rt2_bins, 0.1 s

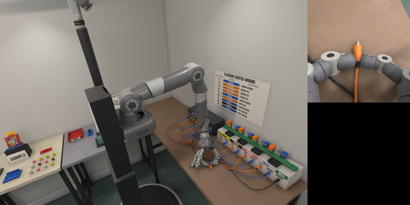R 411 -246 11, -37 -64 -68, -92 34 17, 5, tips 0 -17 158, 30 102 174, 0 12 160, -30 112 168. Base. Camera -148 -779 882, 36 82 -45, 88 -46 -14

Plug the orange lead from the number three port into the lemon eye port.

0 128 128 131 128 128 128 255 128 128 128 128 128 128 128 128 128 128 128 128 128 128 128
